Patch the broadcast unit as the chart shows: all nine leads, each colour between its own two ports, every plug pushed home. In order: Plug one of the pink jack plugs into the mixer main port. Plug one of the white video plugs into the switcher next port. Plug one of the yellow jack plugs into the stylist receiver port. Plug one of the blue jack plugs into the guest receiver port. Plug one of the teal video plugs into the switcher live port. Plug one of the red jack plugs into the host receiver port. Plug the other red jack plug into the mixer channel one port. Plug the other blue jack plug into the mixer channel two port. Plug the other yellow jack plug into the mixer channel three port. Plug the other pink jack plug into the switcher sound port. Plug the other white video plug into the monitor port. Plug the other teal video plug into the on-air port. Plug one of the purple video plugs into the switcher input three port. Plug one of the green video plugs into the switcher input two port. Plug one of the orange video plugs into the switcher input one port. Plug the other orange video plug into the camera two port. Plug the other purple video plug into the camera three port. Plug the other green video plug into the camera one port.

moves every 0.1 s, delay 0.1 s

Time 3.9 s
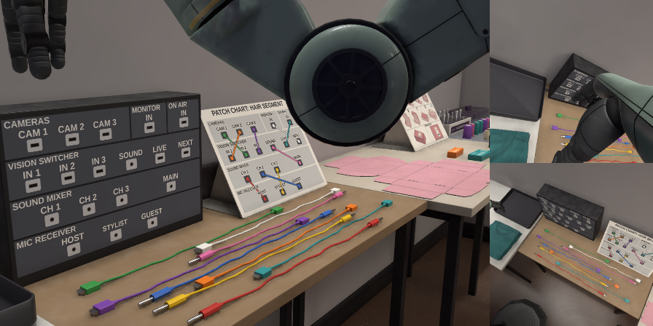C513 R443503390500600500453500588115t519487648i527625649m505626650r484626645e521507360

hold
B503500501
B512500503
B523500506
B533500509
B542500511
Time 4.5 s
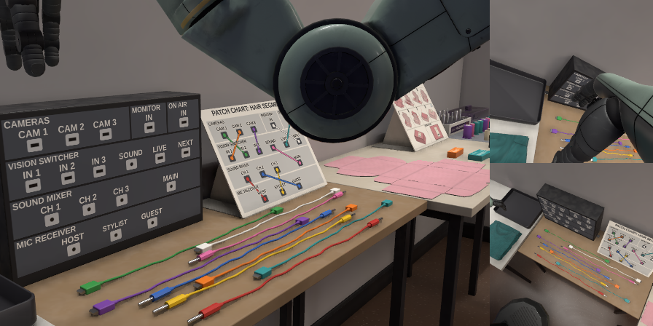C513 R438503395499600501452499588115t519487648i527625649m505626650r484626645e517507367

B549501513
B553501515
B555501514
B555501514
B552501513
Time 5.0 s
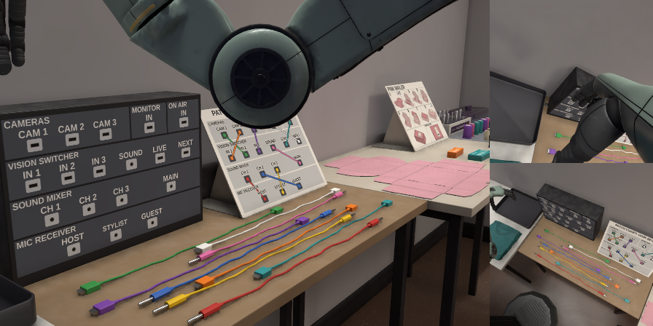C513 R420503411500600500447500585115t519487648i527625649m505626650r484626645e501507387

B546501511
B538500509
B529500507
B519500506
hold
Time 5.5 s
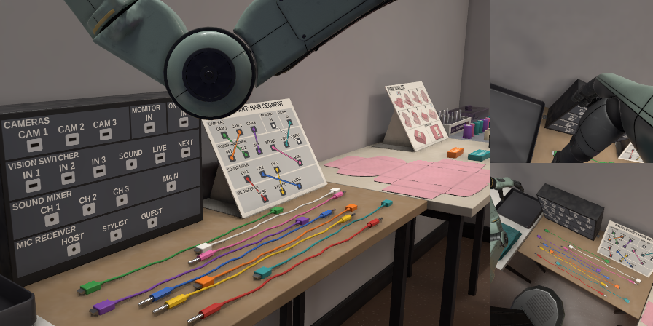C513 R408503422500600500444500583115t519487648i527625649m505626650r484626645e490507400

B501500496
B499500488
B500500479
R500501503 B500500470
B501500463
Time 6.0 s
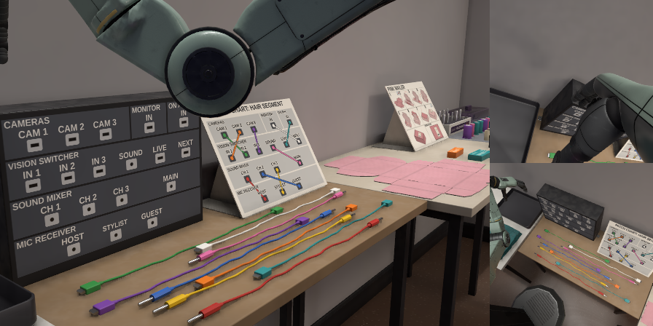C513 R410503432500600501449499586115t519487648i527625649m505626650r484626645e491507406

R500500502 B501500457
R501499500 B500500450
B500500445
B501500441
B501500439
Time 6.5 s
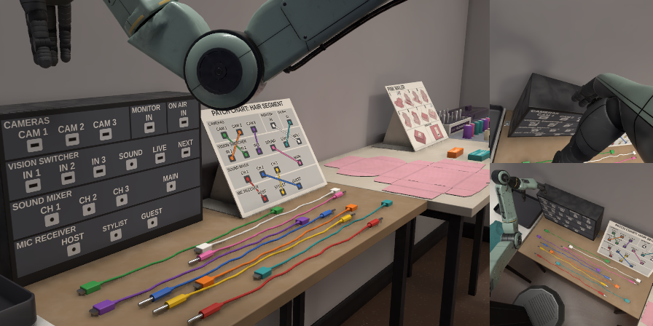C513 R423503466500600500467500594115t519487648i527625649m505626650r484626645e496507425

R500500502 B501500436
B501500436
B501500437
B501500438
B501500440
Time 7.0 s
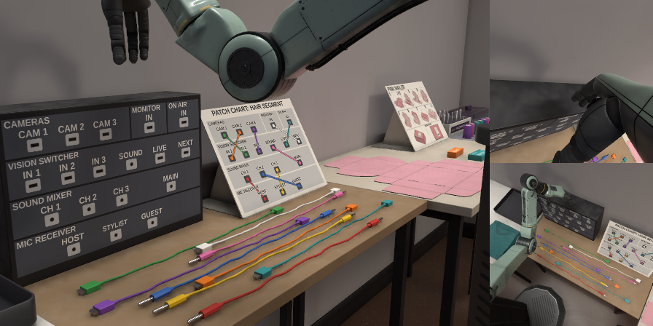C513 R447503504500600500491500600115t519487648i527625649m505626650r484626645e508507446

B501500444
R500500499 B501500449
B501500455
B500500462
B500500470
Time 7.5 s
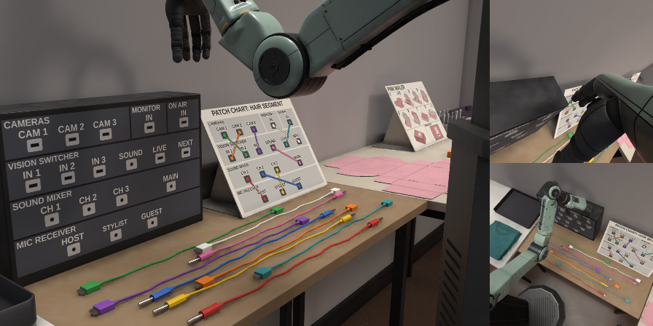C513 R472503528500600500510500599115t519487648i527625649m505626650r484626645e520507459

R499500499 B500500478
R499500499 B500500486
R499500499 B500500493
hold
hold
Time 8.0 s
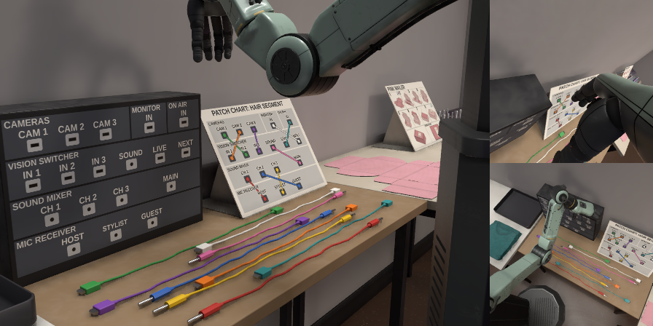C513 R478503533500600500515500599115t519487648i527625649m505626650r484626645e524507462

hold
R500503500e500503500
R500510500e500510500
R500517500e500517500
R500522500e501521500
R500525500e502523499
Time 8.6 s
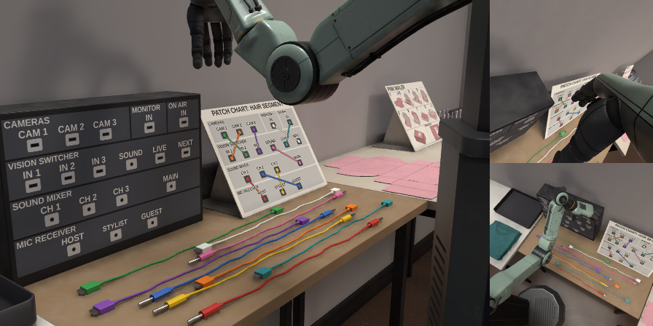C513 R478509532500600500515500599115t519487648i527625649m505626650r484626645e524514461

R501524500e502522499
R501519500e500519500
R500517500e499518501
R501519500e500520501
R501520500e500521500
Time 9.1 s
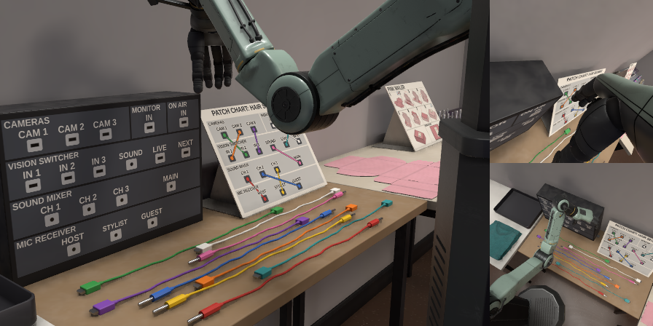C513 R478521533500600500515500599115t519487648i527625649m505626650r484626645e524525461

R500520500e500521500
R500520500e500520500
R500519500e500519500
R500514500e499516502
R500507500e498510502
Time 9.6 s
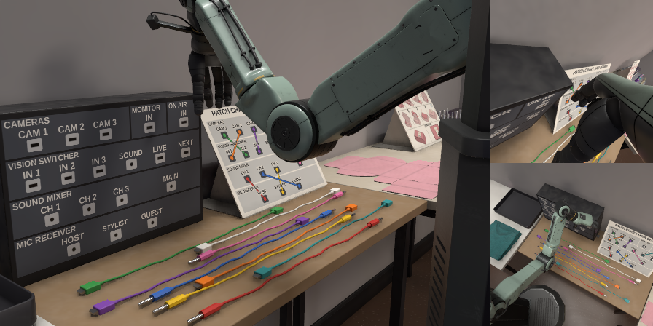C513 R478532533500600500515500599115t519487648i527625649m505626650r484626645e524534461

hold
hold
hold
hold
hold
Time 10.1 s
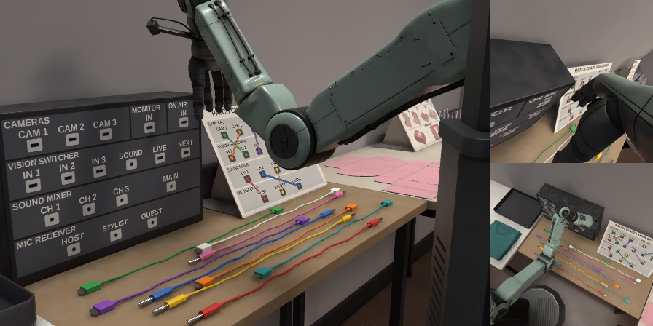C513 R478533533500600500515500599115t519487648i527625649m505626650r484626645e524537462

Ri499500500m500497500
Ri497500500m500477497r500485501
Ri495500500m501444479r500454492
Ri494500499m502435451r502428461
Rm502455447r503441442
Rm502484464r503472450
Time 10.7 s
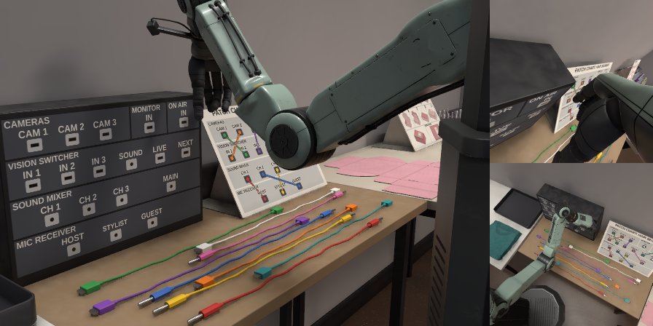C513 R478533533500600500515500599085t519487647i521622650m507560614r485561622e524537462

Rm501497486r501495475
Rm500500495r500499491
Rt500501500i499501500r500501494
R501504495500497502500t500504501i499497500m500500499
R501512488501493505500t500507501i500494500
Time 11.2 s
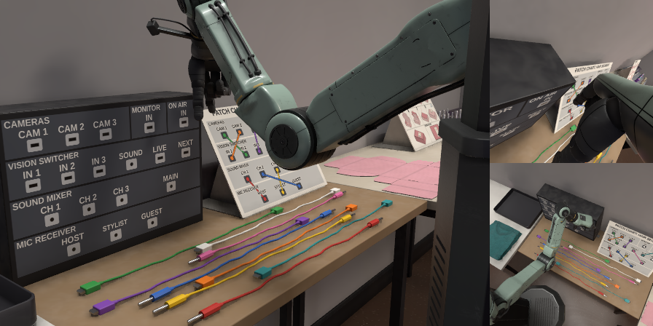C513 R478533533500600500515500599080t520487648i520620650m508553590r486547582e524537462

R501523483501489507500t500509501i500491500
R501534478500487508500t500510501i500491500
R501540476500486509500t500510500i500490500
R501540475500485509500t500511500i500490497
R501539474499485509500t500510499i500489491
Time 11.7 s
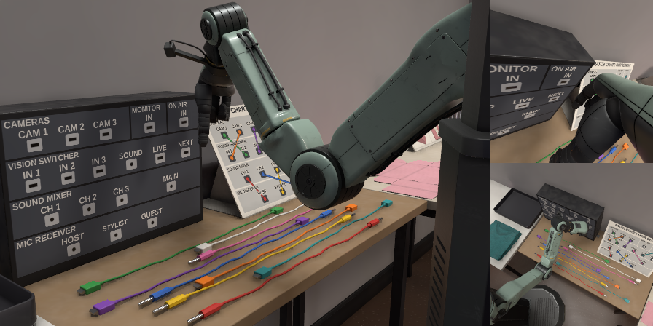C513 R478548523487599500494499600060t520501649i520607650m508553589r487549580e536554452

R502539474498486509500t500508497i501490486
R502539474498486510500t500509491i502491484
R501538473497486510500t501510483i502491489
R502538473497486509500t502509483i502491495
R502538472497486509500t501508489i501490499
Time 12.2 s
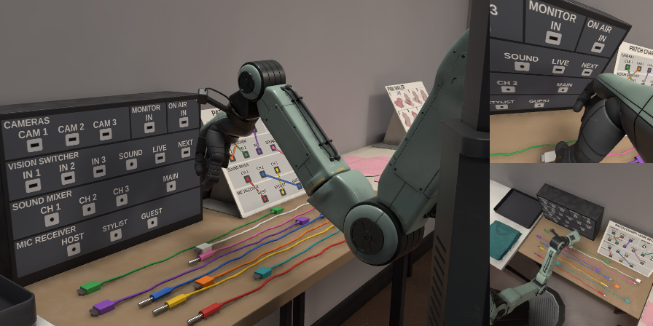C513 R478569507471595492467498594034t521517640i522589631m508553589r487549580e556570437

R502539473496486509500t501509496
R502539474496487509500t500510499i500495500
R502535480497491507500i500496500
R501528488498495504500t500505500
R500518495499497502500t500501500i500498500
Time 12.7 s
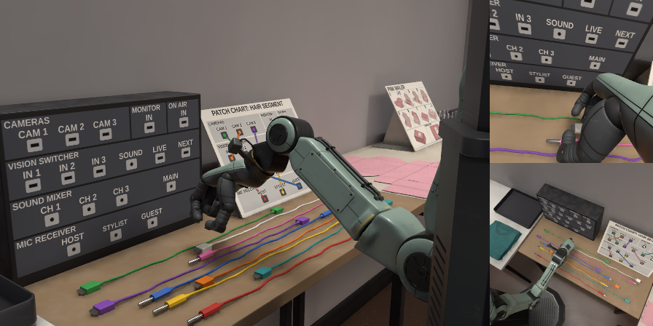C513 R478590492461589478445496584015t522531629i523578631m508553589r487549580e573577423

R501508499t500501500
R501502500t500503500
Rt500501499i500498499
Ri500499500
R496508498t500500499
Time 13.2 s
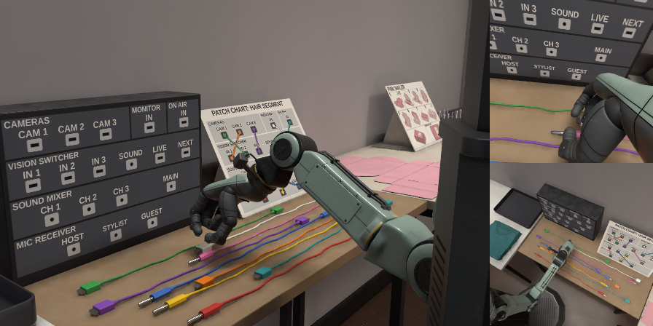C513 R478594491460588476443496582010t522535628i524576630m508553589r487549580e575578421

R492519496500499500500t501504499i501496499m500500498r500500498
R492522495t501507498i501493497m500500496r500500496
R495519496t500501501i500501500m500500501r500500501
R500515497m500500502r500500502
R505512496
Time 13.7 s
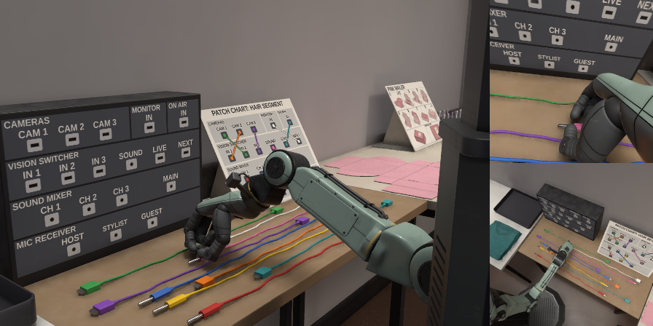C513 R476604489460588476442496582006t522538628i524575630m508552589r487549579e576578419

R508508494m500500501
R510503492
R512503490t499498501
R513503490499500500500t499497501i500501500
R509499493t499494501i499503500
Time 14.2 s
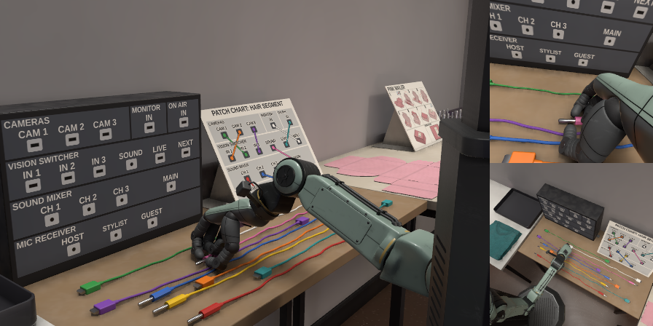C513 R481606485459588476443496582007t523538628i524576630m508552590r487549580e581579414

R504496498499499500500t499493501i499503500r500499500
R505492506500496500500t499494501
R510489512500491500500t500499500
R514488515500489500500t500502500
R516488515499488500500
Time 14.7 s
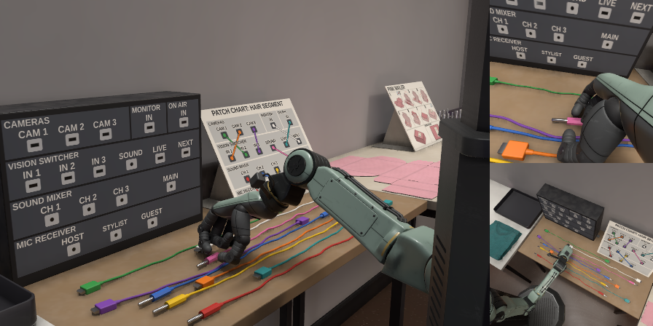C513 R486601488462588472434496575014t522532629i523579631m508552590r487548580e579578418

R515489514499488500500r500501500
R512491512500490500500
R508494508500494500500
hold
hold
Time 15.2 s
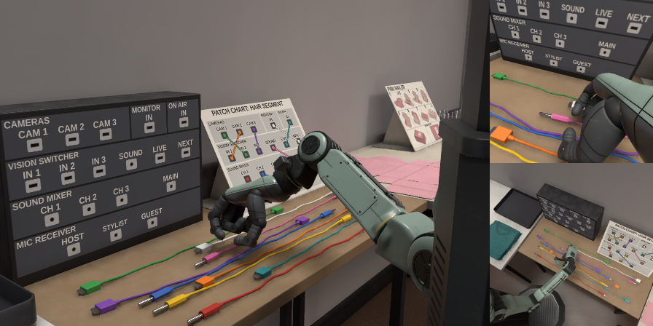C513 R492597493467588466424496564013t522533629i523579631m508552590r487549580e576577425

hold
R489506500500497499500i500499500
R480511500500495500500t500502500
R481514500500496500500t501503499i501497499m500500499r500500499
R486515500500497500500t500501500i500499500m499500500r500499500
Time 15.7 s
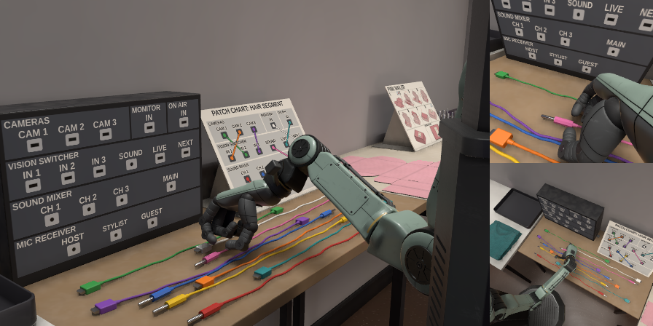C513 R485601493469588464420497560011t522535629i523578630m508552590r487549580e573576428

R493514500t500500499i500498499m500500499
R498513499501499500500t500504498i500495498m500500497r500500497
R499509499t500501500i500497500m500500501r500501500
R500507499t500503501i500497502r500500501
R501506500t500502502i500497502m500500502r500500502
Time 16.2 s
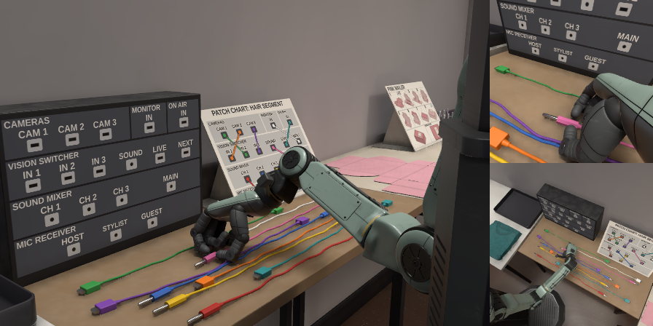C513 R483606493470588464419495558007t522537628i524575629m508552588r487549578e573576429

Rt500503501i500496501
Ri500495500
Rt499504500i500495500
Ri500495500
R501504500t500499500i500499500
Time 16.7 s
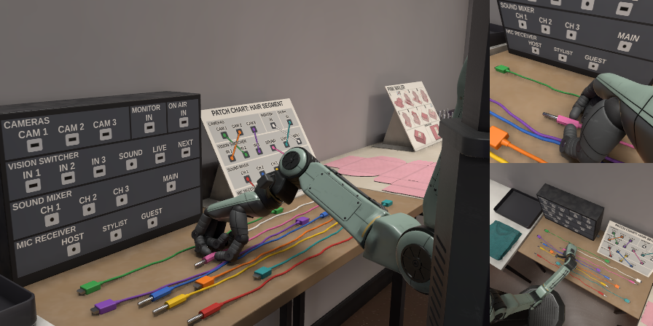C513 R483606493470588464419496558001t523541629i524569631m508552590r487548580e573576429

Rt500504497i501495497m500500498r500500498
Rt500510495i502490495m500500496r500500496
R501503499t500513494i502488494
Rm500500496r500500496
Ri502488494m500500496r500500497
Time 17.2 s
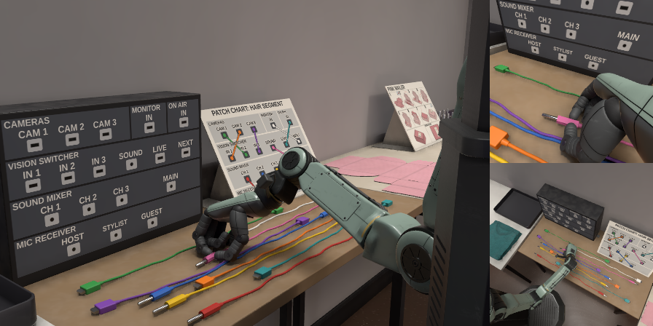C513 R483606493470588464419496558000t523542628i525568630m508553586r487548575e573576428

Rt501512495r500500497
R501501500t501513494m500500496r500501497
R501492500m500500496r500501497
R500482502500502500500
R498476505500507500500t501509496i502491495m500500497r500501497
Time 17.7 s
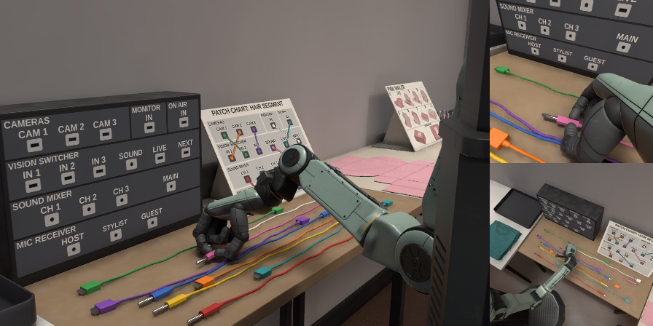C513 R483604493470588464419496559000t522542629i524568631m508553580r487549571e573576429

R497476506499512500500t500506498i501494497m500500497r500501497
R497481508499515499500t501507497i502493496m500501497
R497487509500517499500t501509496i502491496r500502499
R497490509500517499500t501510495i502490495
R498491509500517499500t501512494i501489494
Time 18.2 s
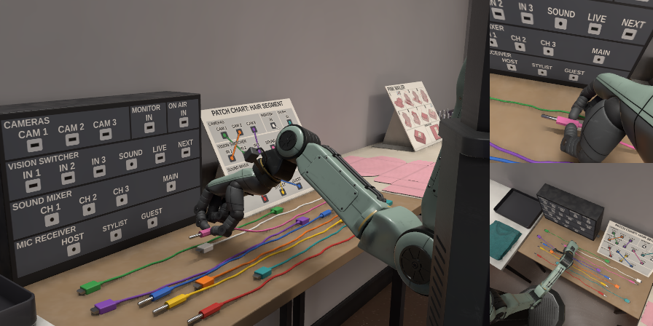C513 R481593498463589472437498578000t522542629i525568631m508554576r487551568e572576428

R498491509500518499500t502513494i502488493
R499492509500518499500
R498493509500517500500t502513493
R498492509500517500500
R498493508499517499500
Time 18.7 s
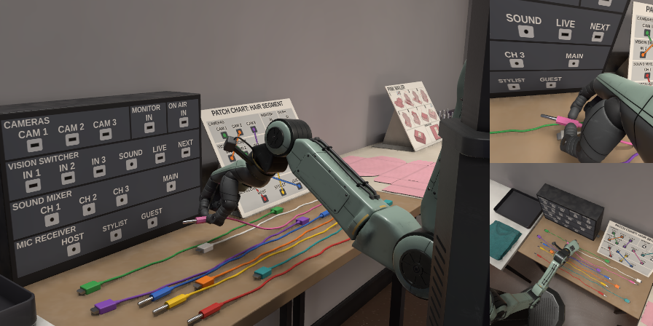C513 R480588504456589487470499595000t523542629i526568631m508554576r487552568e570576426

R498493507499517499500
R498493507500518500500
R498493508500518500500
R498494507500517500500
R498494507500517500500
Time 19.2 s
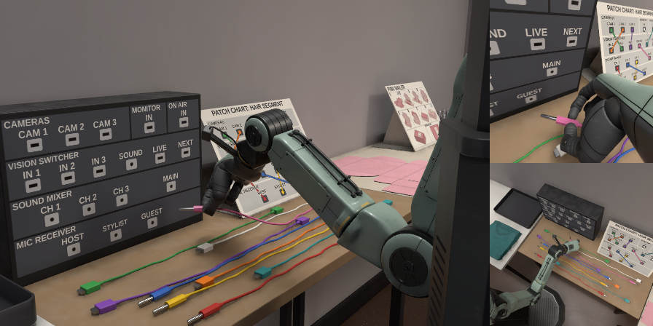C513 R479585509454589500501500600000t523542629i526568631m508554576r487552568e566575426

R498494507500517499500
R497494508500517499500
R497494508500518500500
R497495508500518500500
R496495508500517500500
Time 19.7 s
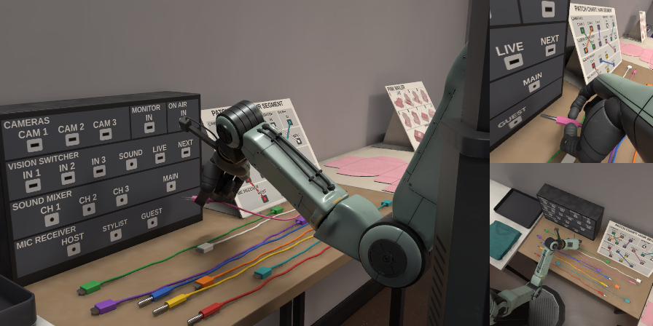C513 R478581514457589517538501593000t523542629i527568631m508554576r487552568e556572429

R495495509500517500500
R494496510500517499500
R491497511500516499500
R487499513500512500500
R486501513500508500500
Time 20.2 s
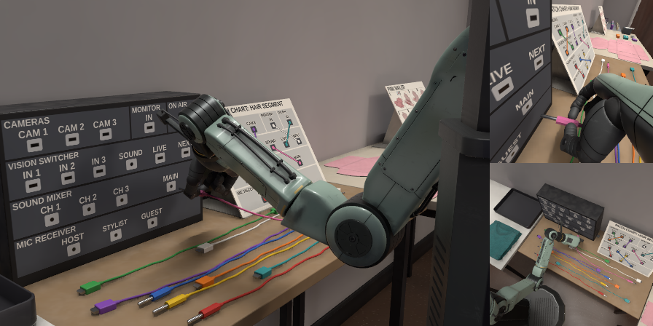C513 R473580521464589529563500577000t523542629i527568631m508554576r487552568e544566435

R491501508500504500500
hold
Rt502512494i500489494
Rt502508496i500493496m500500499r500500499
Rt502506497i500494497
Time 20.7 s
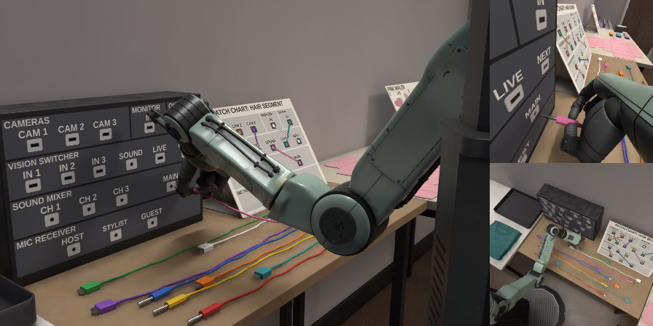C513 R471580523465589530566500575000t523542629i525568631m508554576r487552568e541564437

hold
hold
Rt501507497
hold
R500499500
R497499502499501498500
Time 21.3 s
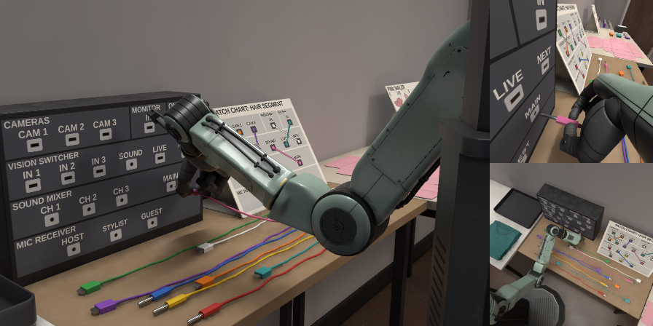C513 R471580523465589530566500575000t523542629i525568631m508554575r487552567e541564437

R494498504498501497500
R493499504
R495499503499500499500
R496500503
R495499504
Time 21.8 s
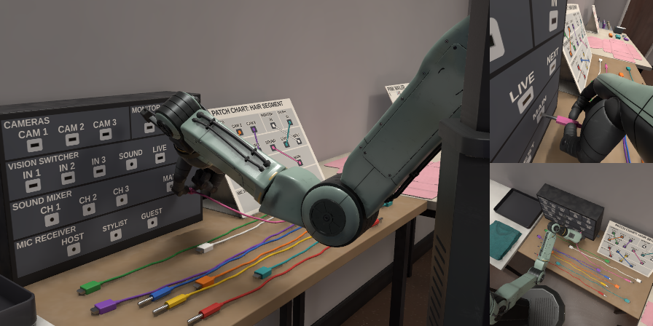C513 R469580524468590529567500574000t523542629i525568631m508554575r487552567e537561439

R496500503
hold
hold
hold
R498499502t501509496i501492496m500500501r500500501
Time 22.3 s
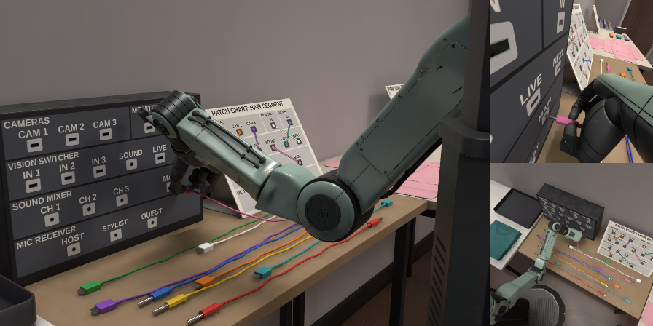C513 R467580526468590529567500574000t523542629i525568631m508554575r487552567e536559440

R495500504t501510495i501491495
R494500505
R494499505t501508496i501493496
R496499504t501503499i501497499
R498500502t500499500i501500500
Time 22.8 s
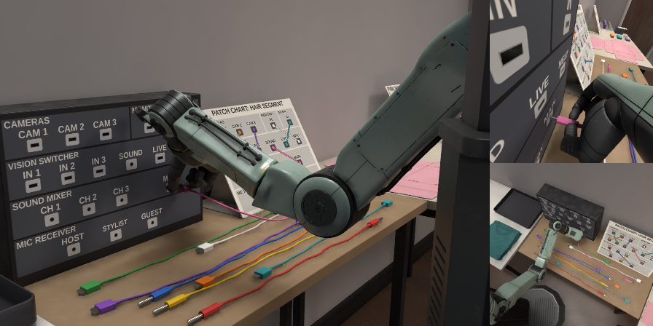C513 R465580527468590529567500574000t522542629i524568631m508554576r487552568e534558441

Ri500501500
R498500500t501499500
R500500500t501499500i500501500
Rt501497500i500503500
Rt500495500i499508499m500499504r500498503
